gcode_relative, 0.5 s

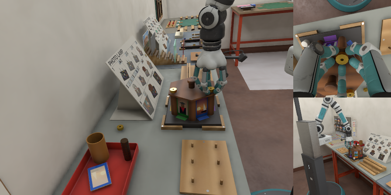R 309 -264 136, 0 0 -100, 99 11 0, 33, tips 0 -24 146, 23 -7 146, 14 19 147, -15 20 146, -23 -8 147. Base. Camera 608 387 502, -8 -87 -48, -98 15 -12

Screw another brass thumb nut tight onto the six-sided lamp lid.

G91 G1 X0.2 Y0.0 Z0.1 A0.1 B-0.1 C57.1 S33.2
